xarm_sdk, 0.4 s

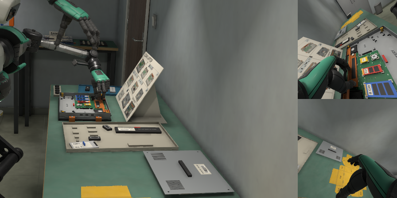R 437 -197 444, 0 0 -100, 100 0 0, 96, tips 15 -12 123, 21 106 124, 4 106 125, -13 107 122, -28 104 102. L 380 582 56, 10 -11 -99, -57 81 -15, 31, tips 15 -24 124, 24 -70 125, 6 -70 125, -10 -40 67, -21 -39 60. Base. Camera 730 -1481 658, -5 96 -27, 99 7 8
right.set_servo_cartesian([436.6, -197.1, 444.1, 179.9, 0.0, 90.0])
right.set_gripper_position(850)
right.move_thumb(15.0, -12.0, 123.1)
right.move_index(21.1, 105.6, 124.2)
right.move_middle(3.9, 106.3, 125.3)
right.move_ring(-12.5, 106.7, 121.6)
right.move_little(-28.1, 104.4, 102.2)
left.set_servo_cartesian([380.0, 582.2, 56.1, -171.6, 1.0, -144.5])
left.set_gripper_position(275)
left.move_thumb(15.3, -24.3, 124.4)
left.move_index(23.6, -70.3, 125.5)
left.move_middle(6.4, -70.5, 125.4)
left.move_ring(-9.5, -39.9, 66.5)
left.move_little(-21.3, -38.9, 60.0)
base.move(0.0, 0.0, 0.0)

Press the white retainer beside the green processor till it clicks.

right.set_servo_cartesian([437.7, -195.6, 443.8, 180.0, 0.1, 90.0])
left.set_servo_cartesian([380.4, 583.3, 55.3, -171.4, 0.8, -144.6])
left.set_gripper_position(325)
left.move_thumb(14.3, -18.6, 125.2)
left.move_index(23.6, -69.9, 125.5)
left.move_middle(6.3, -70.0, 125.4)
left.move_ring(-9.6, -40.0, 66.6)
left.move_little(-21.2, -39.3, 59.8)
base.move(-0.1, 0.1, 0.0)
